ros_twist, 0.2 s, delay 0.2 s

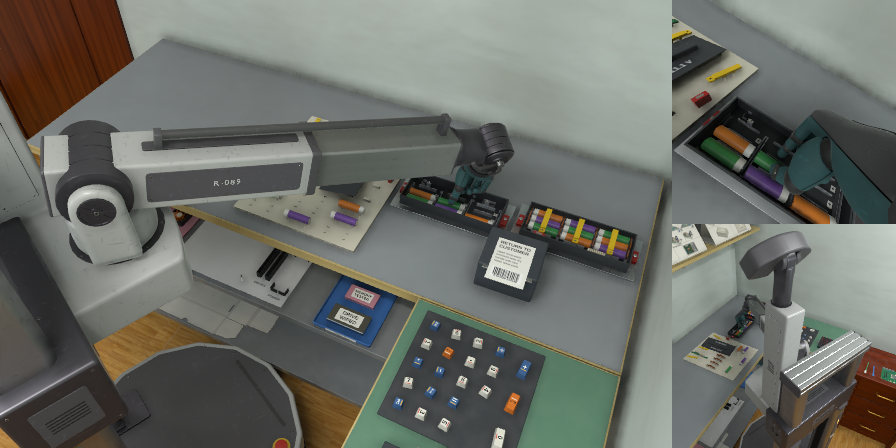R 743 -158 34, -38 8 -92, 83 47 -30, 0, tips 16 34 123, 16 60 122, 6 36 86, -8 31 77, -18 32 69. Base. Camera -63 -805 1030, 40 55 -73, 80 -60 -2

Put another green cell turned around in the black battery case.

twist: {linear: {x: -0.003, y: -0.001, z: 0.111}, angular: {x: 0.15, y: -0.30, z: -0.11}}
gripper: {position: 0.000}
thumb: {thumb_x: 0.000, thumb_y: 0.000, thumb_z: 0.000}
index: {index_x: 0.000, index_y: 0.000, index_z: 0.000}
middle: {middle_x: 0.000, middle_y: 0.000, middle_z: 0.000}
ring: {ring_x: 0.000, ring_y: 0.000, ring_z: 0.000}
little: {little_x: 0.000, little_y: 0.000, little_z: 0.000}
cmd_vel: {linear: {x: 0.000, y: 0.000}, angular: {z: 0.00}}
